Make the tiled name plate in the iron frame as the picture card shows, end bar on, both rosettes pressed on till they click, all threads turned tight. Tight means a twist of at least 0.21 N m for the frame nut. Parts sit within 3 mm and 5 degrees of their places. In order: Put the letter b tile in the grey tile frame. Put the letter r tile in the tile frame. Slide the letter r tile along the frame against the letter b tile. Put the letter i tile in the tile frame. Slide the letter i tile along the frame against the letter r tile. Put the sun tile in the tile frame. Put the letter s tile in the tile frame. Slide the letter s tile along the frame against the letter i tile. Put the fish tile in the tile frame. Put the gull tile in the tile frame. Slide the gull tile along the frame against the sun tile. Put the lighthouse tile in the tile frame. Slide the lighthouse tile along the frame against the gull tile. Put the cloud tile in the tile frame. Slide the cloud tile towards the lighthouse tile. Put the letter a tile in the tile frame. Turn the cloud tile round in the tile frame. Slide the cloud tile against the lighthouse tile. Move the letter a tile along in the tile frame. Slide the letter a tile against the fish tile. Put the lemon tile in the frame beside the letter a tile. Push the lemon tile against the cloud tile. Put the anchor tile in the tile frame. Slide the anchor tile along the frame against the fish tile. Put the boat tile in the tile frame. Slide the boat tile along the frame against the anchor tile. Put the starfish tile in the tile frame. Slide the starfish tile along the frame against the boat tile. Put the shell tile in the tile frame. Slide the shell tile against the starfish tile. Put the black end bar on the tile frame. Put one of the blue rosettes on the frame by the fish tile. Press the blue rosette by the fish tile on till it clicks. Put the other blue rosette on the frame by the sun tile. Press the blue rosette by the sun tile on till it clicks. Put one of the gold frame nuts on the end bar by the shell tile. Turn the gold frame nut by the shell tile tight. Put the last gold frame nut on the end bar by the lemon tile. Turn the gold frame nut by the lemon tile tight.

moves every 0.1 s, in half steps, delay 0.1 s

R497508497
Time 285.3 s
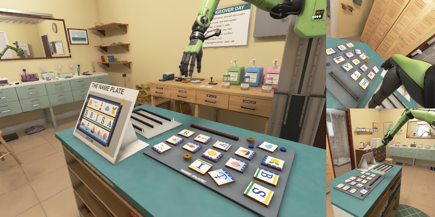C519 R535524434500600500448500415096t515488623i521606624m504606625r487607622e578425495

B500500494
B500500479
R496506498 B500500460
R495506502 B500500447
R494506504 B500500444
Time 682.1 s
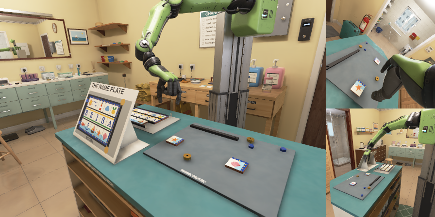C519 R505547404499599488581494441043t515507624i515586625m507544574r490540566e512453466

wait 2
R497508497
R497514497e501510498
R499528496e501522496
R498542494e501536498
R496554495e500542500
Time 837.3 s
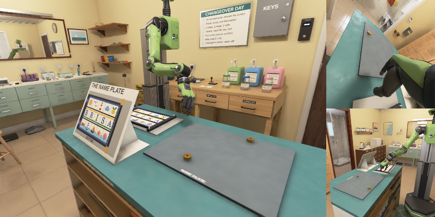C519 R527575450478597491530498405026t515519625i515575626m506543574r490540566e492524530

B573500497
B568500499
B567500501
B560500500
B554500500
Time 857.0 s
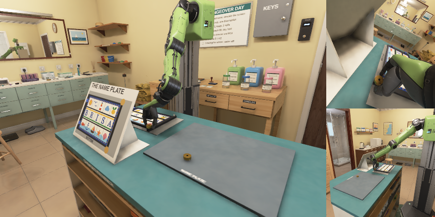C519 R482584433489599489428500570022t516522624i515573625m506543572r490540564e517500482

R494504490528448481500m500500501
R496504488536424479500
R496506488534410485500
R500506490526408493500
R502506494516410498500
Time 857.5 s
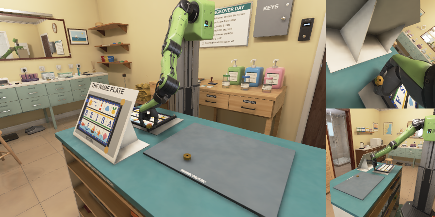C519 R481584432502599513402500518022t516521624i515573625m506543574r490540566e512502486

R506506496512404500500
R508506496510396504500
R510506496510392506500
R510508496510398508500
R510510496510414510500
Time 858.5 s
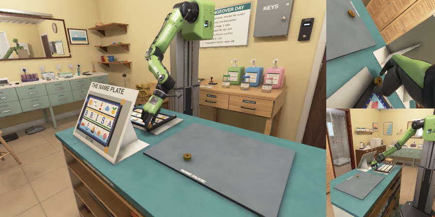C519 R482584432471595514455500410022t516521624i515573625m506543574r490540566e488509513

hold
R504506500
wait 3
R504508500
hold
hold
Ri500500501
Rt499509500i500492500
Rt499511500i500489500
Rt500511500i501487500
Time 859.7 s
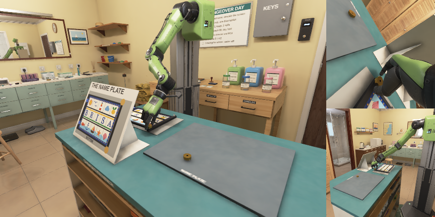C519 R482584432472595514455500410020t515523624i515572626m506543574r490540566e488509513

Rt500501499i500498499
Rt501506498i501494498m500500498r500500498
Rt501509497i501492497m500500497r500500497
R502506500498518498500t501505499i501496499
R502504498494544494500t500506499i501496499m500500497r500500497
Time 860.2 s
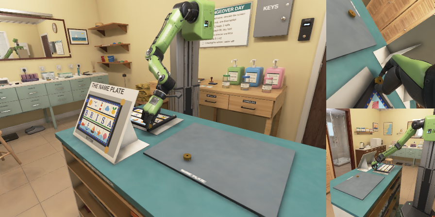C519 R482584432472595514455500411012t515527624i515565625m506543572r490540564e488509513

R500504498492574490500m500500497r500500497
R498504498490596490500i500495499m500500497
R498504498488610492500i500494499m500500497r500501498
R498504498488612496500t502507498i500493498m500500497r500501498
R498504500488608498500t503508498i501492498m500500497r500501498
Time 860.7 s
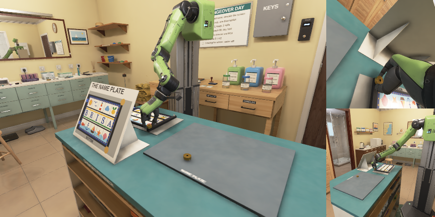C519 R482584432491598519409500458011t514528624i516565625m506543568r490540560e499510502

R500504500486598500500t503509498i501490498r500501498
R500502502480592504500t503510497i502489497m500501498r500501498
R504504506470594513500t503511497i502488496r500501498
R506504508460592521500t502511497m500501498
R508504506461576527500m500501499r500501499
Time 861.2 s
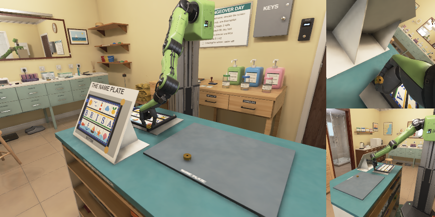C519 R482584432501600504410499544010t515529624i516565625m506544564r490542557e515500483

R508504504469554525500i501488497
R506504502480530514500
hold
hold
Ri501489497
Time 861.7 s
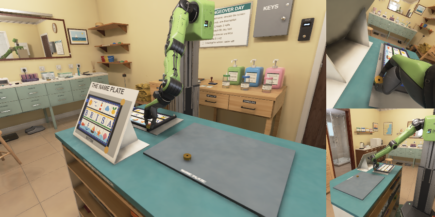C519 R482584433483597484437502577011t516529624i516565625m506545563r490543556e517501483

Rt500505499i500495499
Rt500499500i500501500
Rt500498500i500502500
Rt500497500i500503500
Rt500497500i500503500
Rt500495500i500504500m500499503r500499503
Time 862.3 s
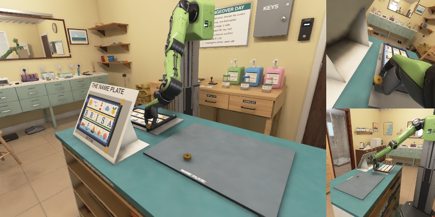C519 R482584433483597484436501577015t516526624i516568625m506545563r490543556e517501483

Rm500500506r500499505
Rm500500506r500499505
Rt499498500m500500506r500499505
Rm500499505r500499505
R496506494508488494500i499501500m500499504r500498504
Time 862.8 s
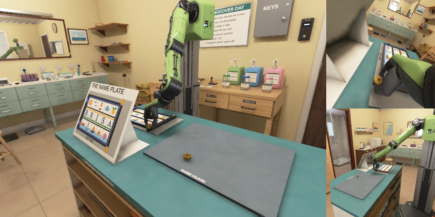C519 R482584433483597484436501577021t515522624i516572625m506544571r490542562e517501483

R494506492520468484500m500500502
R492504488533444477500m500500502
R494504488541420475500m500500501
R494506488540408479500
R498506490530408489500
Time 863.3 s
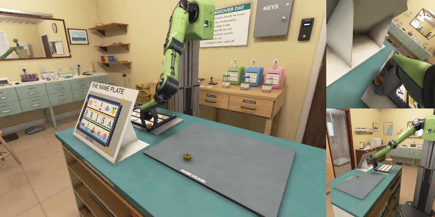C519 R482584432501600505409499541022t515521624i515573625m506544574r490540566e515500482

R502506492520408496500
R504506496514400500500
R506506496512392502500
R508506496512388506500
R512506496510390508500
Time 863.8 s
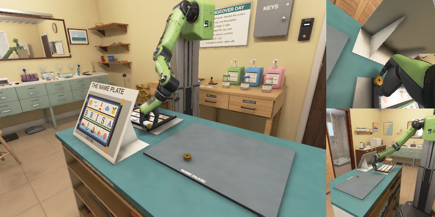C519 R481584432490597520411500454022t515521624i515573625m506544574r490540566e500510501

R512508496508406510500
R512510498506428510500
R510510498504460506500
R506508498
hold
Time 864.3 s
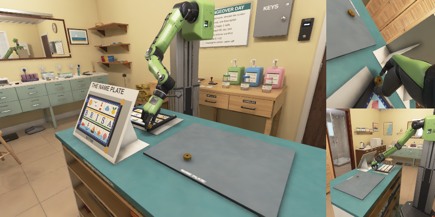C519 R482584432471595514456500410022t515521624i515573625m506544574r490540566e488509513

hold
Rt500505500i500495500
Rt500511500i501488500
Rt500511500
Rt501500500i500499500
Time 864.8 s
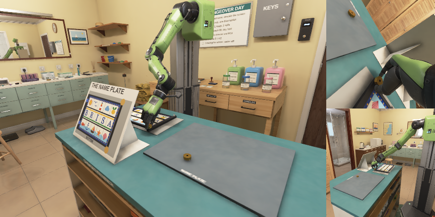C519 R482584432472595514455500411014t515526625i515566626m506544574r490540566e488509513

Rt501503498i501497498m500500499r500500499
Rt501508497i501492497m500500497r500500497
R504506498498506500500t501511497i501489497
R502504498496530496500i501491497m500500497r500500497
R500504498494558492500t501512497i501490497m500500497r500500497
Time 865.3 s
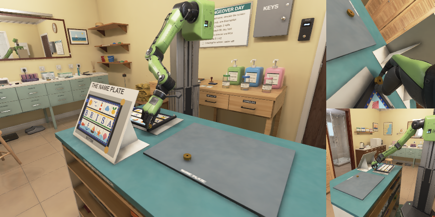C519 R482584432473595515452500412013t515527624i515565625m506544571r490540563e488509513

R500504498490586490500m500500497
R500504498488604490500m500500497r500500497
R498504498488612494500m500500497r500501497
R498504500490612498500
R500504500488604500500t503511498m500500497r500501498
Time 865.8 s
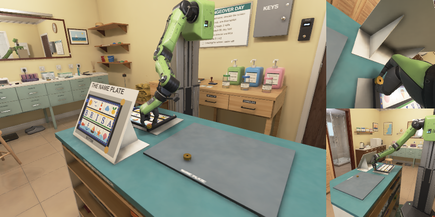C519 R481584432496598518403500476011t514528623i515565624m507544567r490541558e501510500

R500504500484596502500
R502504504474592509500
R506504506464594519500i502489498m500501498r500501499
R508504506461584525500
R508506506463568527500
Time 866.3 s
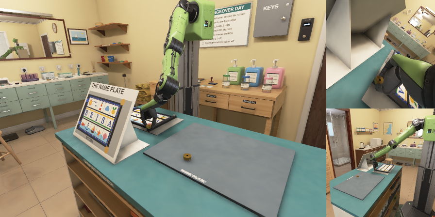C519 R482584432499600500414499551011t514529624i515566625m507544564r490541557e515499482

R506506504474542519500
R502506500488518508500
hold
hold
R502504498500500500500t502509497i501490497r500501499
Rt501505499i500495499r500501500
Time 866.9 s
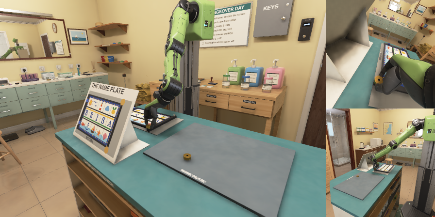C519 R482584433483597484436502577011t515529624i516565625m507545563r490542556e517501483

Rt499500500i500501500r500499500
R500504496t499499500i500502500r500499501
Rt500498500i501503500
Rt500496500i500504500
Rt500495500i500504500m500499503r500499503
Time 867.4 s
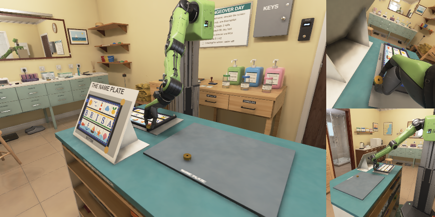C519 R482584433483597484436501577014t515527624i516567625m507545563r490542556e517501483

Ri499504500m500499507r500499505
Rm500498507r500499505
Rm500500506r500499506
Rm500500505
R498506494508488494500r500500503
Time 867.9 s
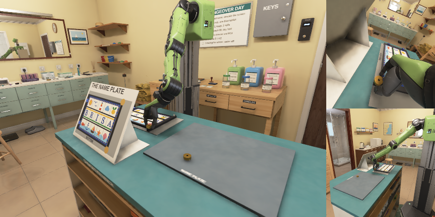C519 R482584433483597484436501577021t515522624i515572625m507543570r490540562e517501483

R496506492520468486500
R494504488531442477500r500500501
R494504488541420475500
R494506488540410479500
R498506490530408489500
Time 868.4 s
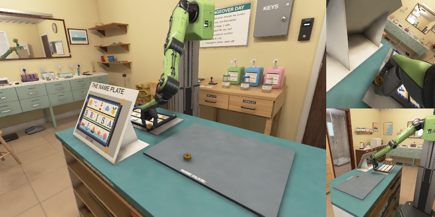C519 R482584432499600501413499548021t515522624i515572625m507543574r490540566e515500483

R502506492520408496500
R504504496516400500500
R506504496512392502500
R508506496512386506500
R510508496512390508500
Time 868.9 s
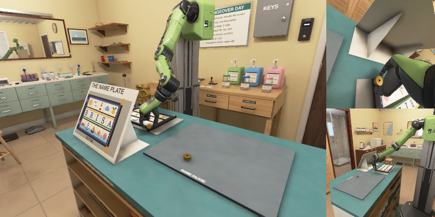C519 R481584432492598520407500464021t515522624i515572625m507543574r490540566e500510501

R512510496510406510500
R512510498506428510500
R510508498502460506500
R506508498500486502500
hold
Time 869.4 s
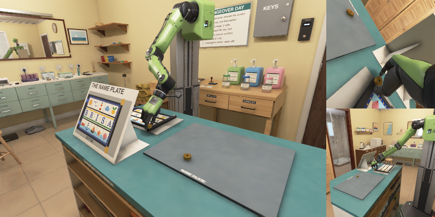C519 R482584432471595514455500411021t515522624i515572625m507543574r490540566e488509513

hold
hold
hold
Rt500509500i500491500
R504506500t500511500i500488500
Rt500511500i500489500
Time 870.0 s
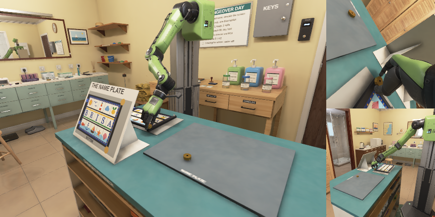C519 R482584432472595514455500410015t515525624i515568626m507543574r490540566e488509513

Rt500501499i500500499
Rt501506497i501495497m500500498r500501498
Rt502511496i502490496m500500497r500500497
R502506498498518498500t501511497
R500504498496544494500t501512497i501490497m500500497r500500497
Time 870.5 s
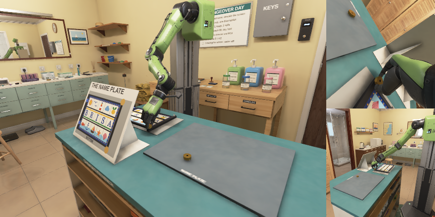C519 R482584432472595514455500411012t515527624i516565625m507543572r490540564e488509513

R498504498492574490500m500500497r500500497
R498504498490596490500m500500497
R498504498488608492500m500500497r500500497
R496504498488614496500
R498504500488608498500m500500497r500501497
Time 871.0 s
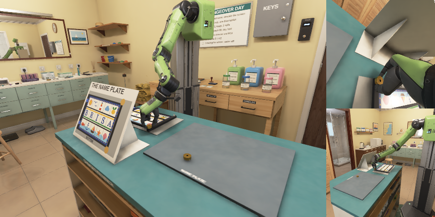C519 R481584432494598519406500467012t515527624i515565624m507544567r490540559e499510502

R500504500484598502500
R500504502480592504500m500500497r500501498
R502504506468592513500
R506504506461590523500
R508506506461576527500m500502499r500501499
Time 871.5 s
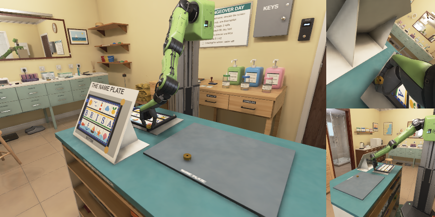C519 R481585432499600499414499551012t515528624i515565625m507544563r490542556e515500483

R506506504467556523500
R504506500480530514500
hold
hold
Rt500510498i502490498r500501500
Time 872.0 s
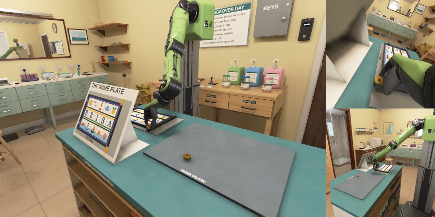C519 R482584433483597483436502577012t516528624i515565624m507545563r490543556e517501483

Rt500505499i501495499
R502504496t500499500i500501500r500499500
Rt500498500i499502500r500499500
Rt500497500i499503500
Rt500497500
hold
Rt500498500i500502500m500499503r500499503
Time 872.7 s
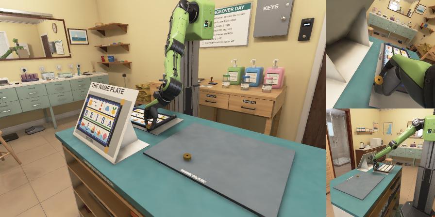C519 R482584433483597483436502577017t515525624i515569625m507545563r490542556e517501483

Rt500498500i500502500m500498507r500499505
R498504494508488494500i501503500m499498507r500498506
R496504492522468485500t500498501m499499507r500499506
R494504490533442477500m499500505r500499505
R494504488541420473500
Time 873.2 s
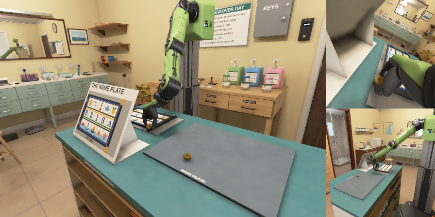C519 R482584433489599488429500570020t515522624i515572625m506543570r490540562e517500482

R494506488540410479500r500500502
R498504490530408489500m500500501
R502506494520406498500
R504506496514400500500
R506506496512392502500
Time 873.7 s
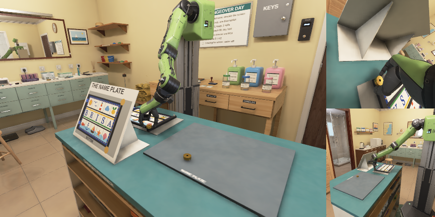C519 R481584432498598517400500492021t515521625i516572625m506543574r490540566e508506492

R508506496512388506500
R510508496512390508500
R512508496510406510500
R512508498506428510500
R510508498502460506500
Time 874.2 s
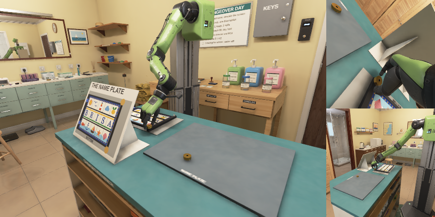C519 R482584432475595516446500416021t515521625i516572625m506543574r490540566e490510511

hold
hold
hold
hold
Rt500502500i499501501
Rt500511500i499493501
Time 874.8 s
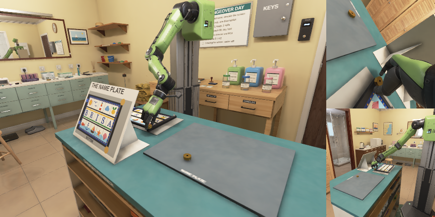C519 R482584432472595514455500410021t515521625i516572625m506543574r490540566e488509513

Rt500513499i500489500
Rt500506500i501487500
Rt500500499i501493499
Rt500505498
Rt501511497i501491497m500500498r500500498
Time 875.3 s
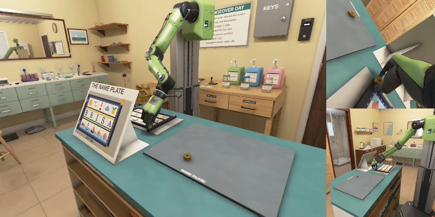C519 R482584432472595514455500411012t515527625i515565626m506543574r490540566e488509513

Rt501517496i501488496m500500497r500500497
hold
R502506498498516498500i502487496m500500497r500500497
R500506498496544494500t501514496m500500497r500500497
R498506496494574490500m500500497
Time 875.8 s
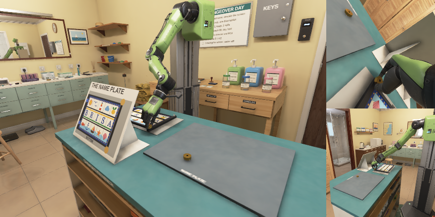C519 R482584432474595515448500414010t515528625i515564626m506543570r490540562e488509513

R496506498490596490500m500500497r500500497
R496504498488608492500
R496504500488612496500m500500497r500501497
R498504500488608498500
R500504500486598500500t503515496m500500497
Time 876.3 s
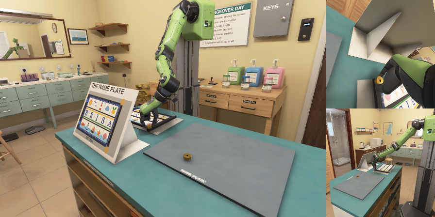C519 R481584432498598518401500486010t514529624i515564625m506543566r490541558e503509498

R500504502480592504500t504515496m500501498r500501499
R504504506468592513500
R506506506461590523500
R508506506461576527500t503514496m500501499r500501499
R506506504467556523500
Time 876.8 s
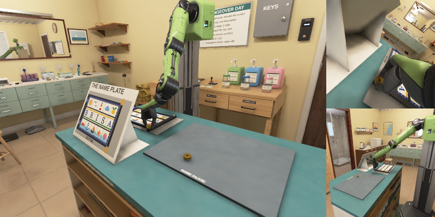C519 R482584433494600493423499564010t516529624i515565626m506544563r490542556e516499482

R504506500480530514500
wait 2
Rt501513496
Rt500506499i500494499
Rt500499500i500501500
Rt500498500i500502500
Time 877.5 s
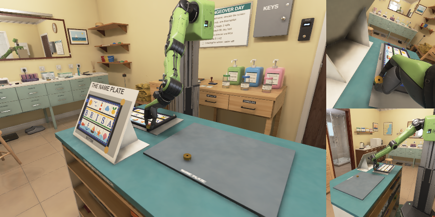C519 R482584433483597483436502577012t516528625i515565626m506545563r490543556e517501483

Rt500498500i500503500
Rt500497500i500504500
Rt500494500i500506500m500499503r500499503
Rt499495500i500504500m500498507r500498506
Rm500498507r500498508
Rm500499507
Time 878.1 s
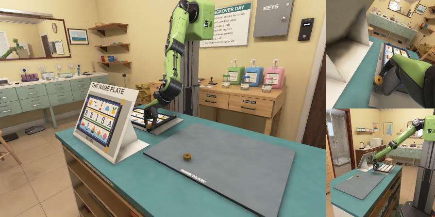C519 R482584433483597483436502577021t516522625i515572626m506544566r490542558e517501483

Rm500500505r500500504
R498504494508488494500m500500502
R496504492520468486500m500501502r500500502
R494504490533442477500
R494506490541420475500
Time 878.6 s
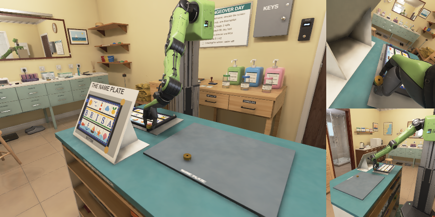C519 R482584433489599488429500570022t515521625i515572626m506543573r490541565e517500482

R494506488538410481500
R498506490530410489500
R502504492522408495500
R504504494516400500500
R506506496512392502500
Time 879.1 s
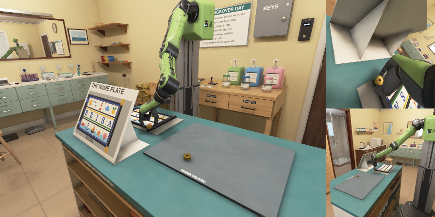C519 R481584432500599516400500501022t515521625i515572626m506544574r490541566e508506492

R508506496512388506500
R510508496512390508500
R512508496510406510500
R512510498506428510500
R508510498502460506500
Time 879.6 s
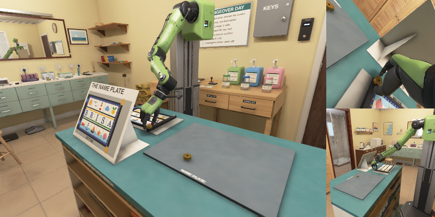C519 R481584432477596518440500420022t515521625i515572626m506544574r490541566e491510510

R506508498500486502500
hold
hold
R504508500
hold
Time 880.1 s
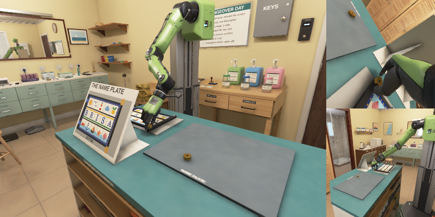C519 R482584432472595514456500410022t515521625i515572626m506544574r490541566e488509513

hold
R504508502
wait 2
Rt500502500i500498500
Rt500510500i500490500
Rt500513500i501487500
Rt500505499i500495499
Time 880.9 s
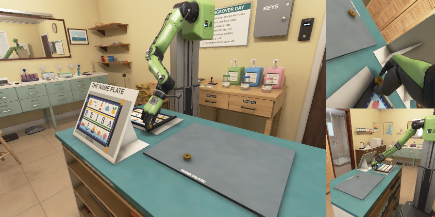C519 R482585432472595514455500410018t515524625i515570626m506544574r490541566e488509513

Rt501508498i501491497m500500498r500500498
Rt502513496i502487495m500500497r500500497
Rt501513496
R502506498498518498500t501514496i501487496m500500497r500500497
R500504498496544494500m500500497r500500497
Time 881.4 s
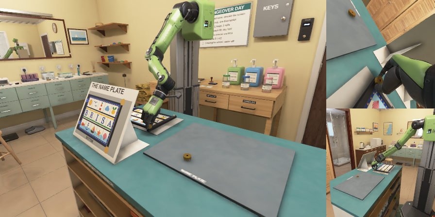C519 R482585432472595514455500410011t515528624i516565625m506544571r490541563e488509513

R498504498492574490500m500500497
R496504498488596490500m500500497r500500497
R496504498488610492500
R496504498488612496500m500500497r500501497
R498504500488606498500
